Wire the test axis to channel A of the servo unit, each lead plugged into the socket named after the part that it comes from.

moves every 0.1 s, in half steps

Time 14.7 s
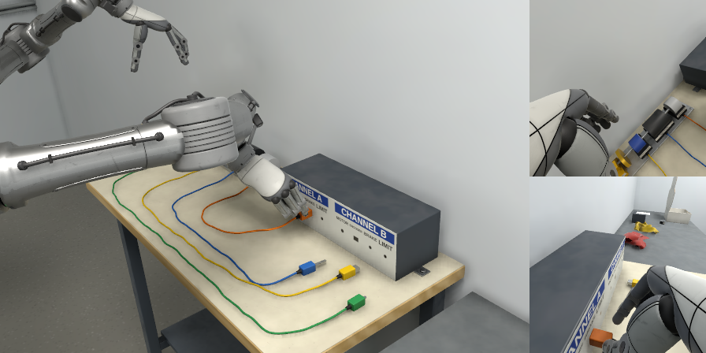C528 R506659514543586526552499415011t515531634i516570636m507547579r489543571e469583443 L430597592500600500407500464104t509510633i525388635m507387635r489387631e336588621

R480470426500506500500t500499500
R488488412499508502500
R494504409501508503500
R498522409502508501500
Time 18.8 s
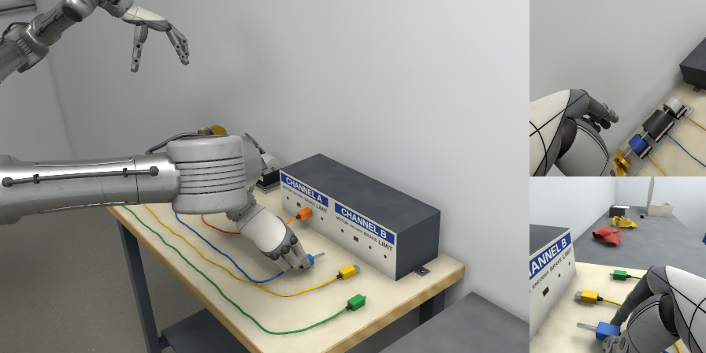C528 R505668481545586523544500410004t516534635i517562636m507548569r489545561e473587418 L430597592500600500407500464104t509510633i525388635m507387635r489387631e336587621

R467446550500496500500t500510497i501492497r500501499
R455452569499496502500t501510497i501491497
R449464584499494502500t500511497
R449474588500494500500t501510498
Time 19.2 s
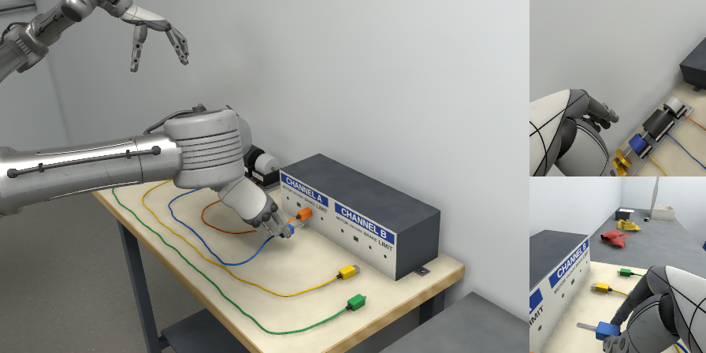C528 R497659494544587524547500412005t516534634i517563636m507548568r489546560e473583429 L429597592500600500407500463104t509510633i525388635m507387635r489387631e336587621

R450484591500494500500t500510498r500500501e479482595
R452496590500494500500t500510497e474488601
R461506590500494500500t501511497i502490497
R472518587500494500500t501513496i502488496
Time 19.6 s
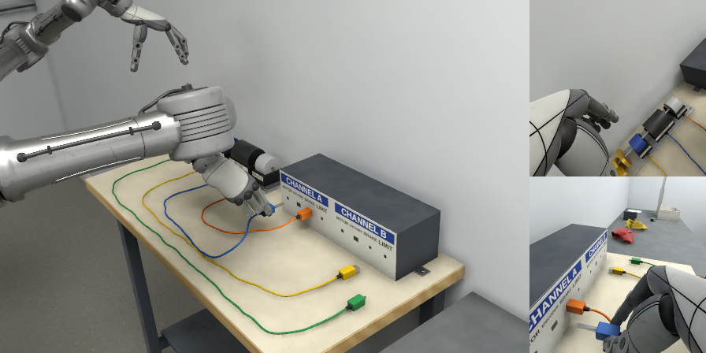C528 R487659516543587525551499414005t516534635i518563636m507548568r489546561e468581449 L429597592500600500407500463104t509510633i525388635m507387635r489387631e336587621

R491524568t501514496i502486495r500500499
R509522548t501516495i502484494
R514514525503498499500t501518495i503483494
R509506509t501519494i503481493
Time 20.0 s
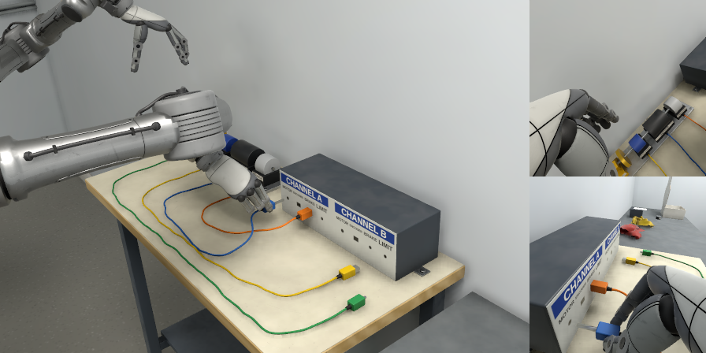C528 R488663526542587525552499415004t516535635i518562636m507548568r489546560e463586459 L430597592500600500407500464104t509510633i525388635m507387635r489387631e336587621

R505500498t501517495i503484494r500501500
R502498496t500511497i501489496
Rt500509498i501491497
Rt500509498
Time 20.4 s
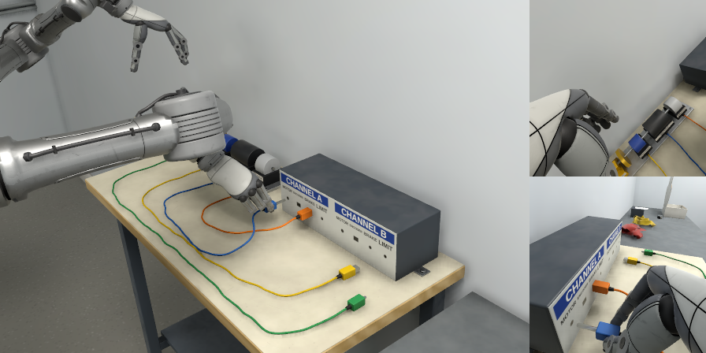C528 R489663526543587526553500415005t516534635i517562636m507548568r489547560e463586459 L429597592500600500407500464104t509510633i525388635m507387635r489387631e336587621

Rt500510497r500499501
R500498500500502500500t500510497
R502498501498506499500t500510497
R503498504499506497500t500510497m500500501
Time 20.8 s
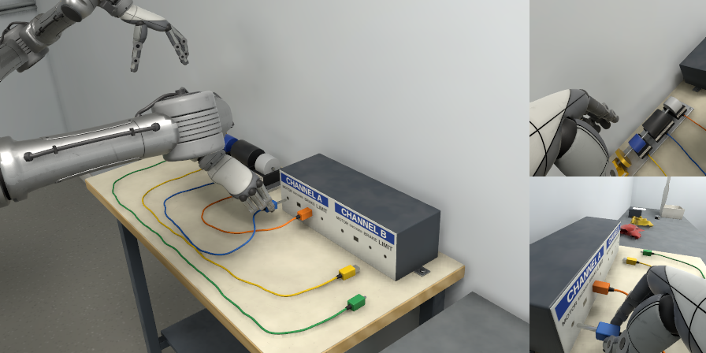C528 R489663526543587524550499414005t516534635i517562636m507548568r489546561e463586460 L429597592500600500407500463104t509510633i525388635m507387635r489387631e336587621

R504498505t500510498
R505498503t500510498
R504496500t500510498i502490497
R503498499t500510497
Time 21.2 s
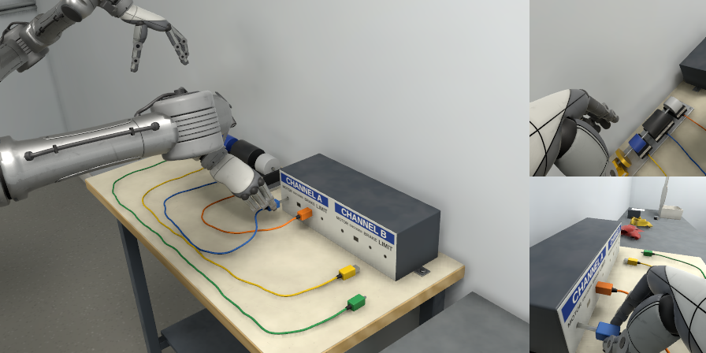C528 R490663527544586524550499413005t516534635i517562636m507548569r489546561e462586461 L429597592500600500407500463104t509510633i525388635m507387635r489387631e336587621

R503498499t500510497
R503498499t500510497
Rt500510498
Rt500510498
